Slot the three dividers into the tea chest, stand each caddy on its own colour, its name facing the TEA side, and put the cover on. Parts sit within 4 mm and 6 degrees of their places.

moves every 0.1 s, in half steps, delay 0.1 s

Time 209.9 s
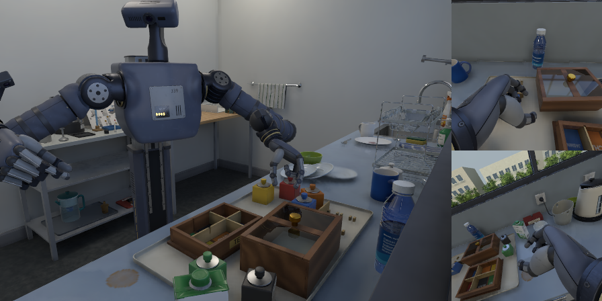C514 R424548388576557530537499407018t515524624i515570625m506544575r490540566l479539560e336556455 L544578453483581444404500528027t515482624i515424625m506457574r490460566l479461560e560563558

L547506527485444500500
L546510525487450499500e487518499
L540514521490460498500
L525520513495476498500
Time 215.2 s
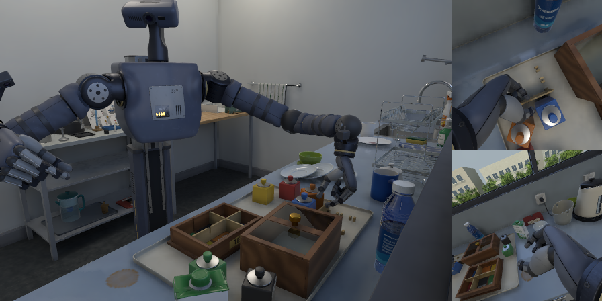C514 R424548388576557530537499407018t515524624i515570625m506544575r490540566l479539560e336556455 L573594459435576508437441551008t515470624i515437626m506456575r490460566l479461559e565550545

hold
L500510500
L501528502
L501538502
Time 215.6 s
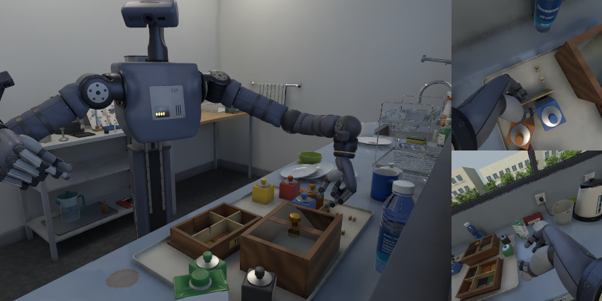C514 R424548388576557530537499407018t515524624i515570625m506544575r490540566l479539560e336556455 L573595459436576508437441551008t515470624i515437626m506456575r490460566l479461559e565551545

L500538500
L497526499
L498512501
L500502500
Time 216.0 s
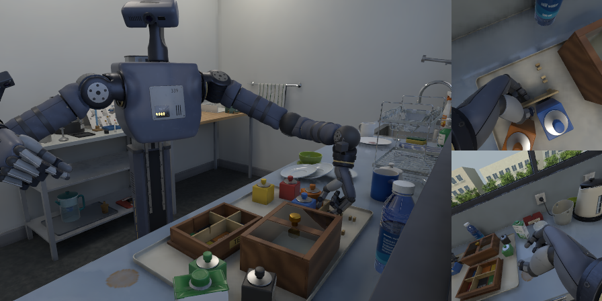C514 R424548387576557530537499407018t515524624i515570625m506544575r490540566l479539560e336556455 L573602459436576508437441551008t515470624i515437626m506456575r490460566l479461559e563553545

hold
Lt500499500i500501500
Lt500495500i501506500
hold
Lt500496500i501506500
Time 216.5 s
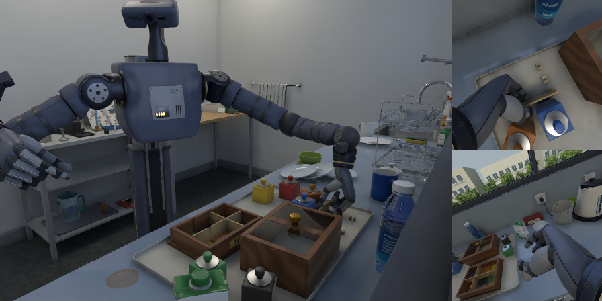C514 R424548387576557530537499407018t515524624i515570625m506544575r490540566l479539560e336556455 L573602459436576508437441551002t515466624i516442626m506456575r490460566l479461559e563553545

Lt500496500i500506500
Lt500498500i500501499
Lt500497499i500506498m500500499
Lt501492497i502510496m500500497r500500497l501499498
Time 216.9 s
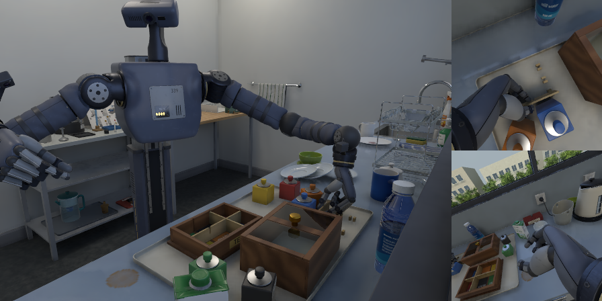C514 R424548387576557530537499407018t515524624i515570625m506544575r490540566l479539560e336556455 L573602459436576508437441551000t515465624i516443626m506456574r490460566l479461559e563553545

Lt501491497i502511496
L499490503i502511496m500500497r500500497l501499497
L499474503t500494498m501500497r500500497
L496452502m501500497r500500497l500500498
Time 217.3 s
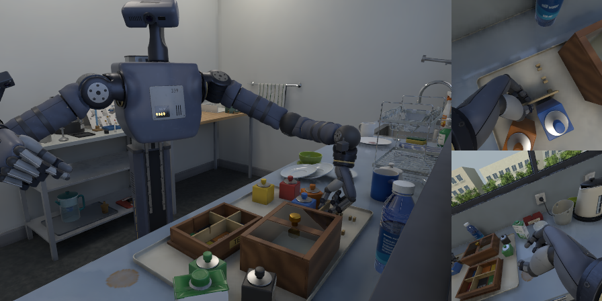C514 R424548387576557530537499407018t515524624i515570625m506544575r490540566l479539560e336556455 L573600459436576508436442551000t515462623i516444626m506456570r490460562l479460556e564553545

L496432502m500500497r500500497l500500498
L491416495497506499500t500494498m500500497r500500497l500500498
L480408489496516495500m500500497l500499498
L457418478492526493500t501493498m500500497r500499498l500499498e507470481
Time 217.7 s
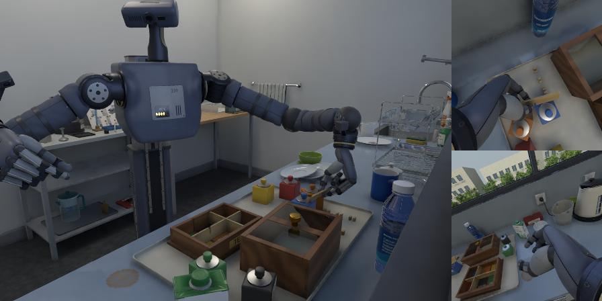C514 R424548388576557530537499407018t515524624i515570625m506544575r490540566l479539560e336556455 L572585459437577509438443553000t515462623i517447625m506456567r490460559l479460554e565549545

L432444467490532492500m500500497r500499498l500499498
L416470461488538492500
L414486460485540491500m500499498r499499499l500499499
L416494461483540492500
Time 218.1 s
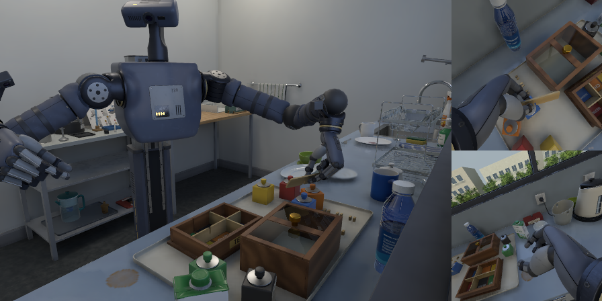C514 R424548388576557530537499407018t515524624i515570625m506544575r490540566l479539560e336556455 L557575452446582517450452572000t515462623i517447625m507456564r490459557l478459552e565545539

L417498463482542495500
L417500463480544496500r500498499
L420500464481544498500
L422500463481542498500
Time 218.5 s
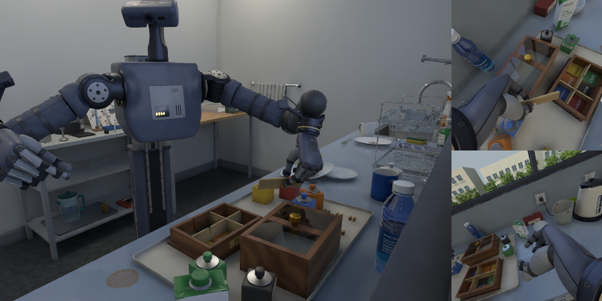C514 R424548388576557530537499407018t515524624i515570625m506544575r490540566l479539560e336556455 L539574443456587522475465590000t515462623i517447625m507455563r490457556l478458551e562548532

L423498465480542500500
L421498466479544503500
L421500466480544505500e476508461
L420500464482542504500
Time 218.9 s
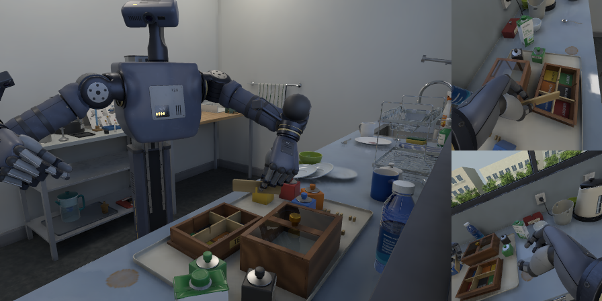C514 R424548388576557530537499407018t515524624i515570625m506544575r490540566l479539560e336556455 L522574435463590522507479598000t515462623i517447625m507455563r490457556l478458551e557552524

L419500462483540506500
L417506463484540507500
L417516463484540509500
L426528468486536508500
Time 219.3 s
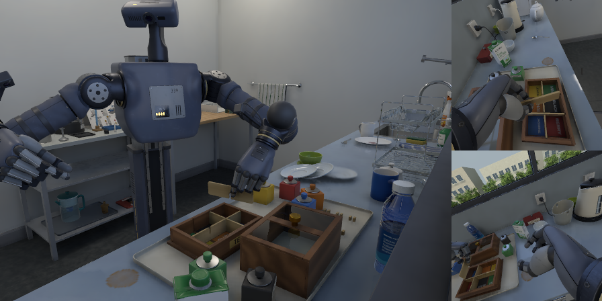C514 R424548387576557530537499407018t515524624i515570625m506544575r490540566l479539560e336556455 L504575427466592522538492592000t515462623i517447625m507455563r490457556l478458551e549553513

L442544474488528508500
L464546483492520506500
L486540493495510504500
L497524499496504502500
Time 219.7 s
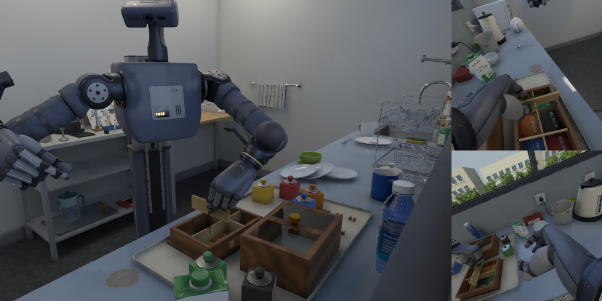C514 R424548387576557530537499407018t515524624i515570625m506544575r490540566l479539560e336556455 L493584422466591522556501583000t515462623i517447625m507455563r490457556l478458551e540557506

hold
hold
hold
L502506499503500501500
L502512499505500502500
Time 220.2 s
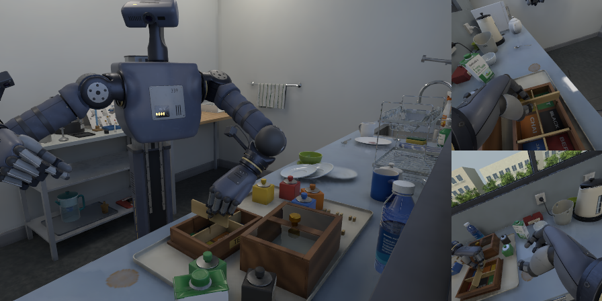C514 R424548387576557530537499407018t515524624i515570625m506544575r490540566l479539560e336556455 L493586422466592521557502582000t515462623i517447625m507455563r490457556l478458551e539559506

L502512499505500502500
L502512499504502500500
hold
L500502500
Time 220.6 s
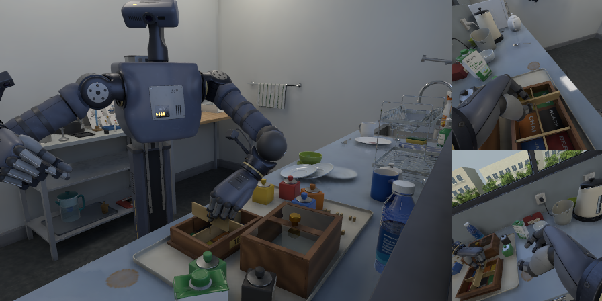C514 R424548387576557530537499407018t515524624i515570625m506544575r490540566l479539560e336556455 L493589422465590525557500582000t515462623i517447625m507455563r490457556l478458551e537559505

hold
hold
L500502500502500504500
L502506499504500505500
L502510499504500505500
